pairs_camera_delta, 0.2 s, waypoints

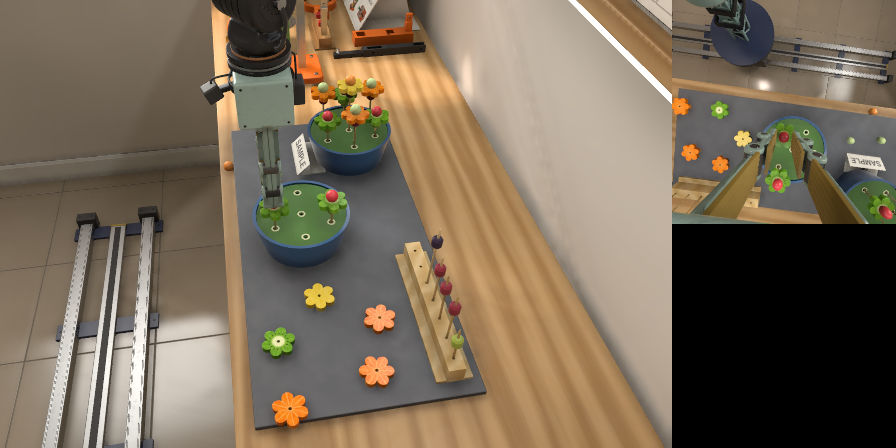R -109 -61 1008, -1 70 71, -17 -70 69, 29. Camera 1648, 1 -70 -71

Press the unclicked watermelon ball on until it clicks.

position x=+1 y=-2 z=-2 rotation rx=-0.1 ry=+0.0 rz=+0.1
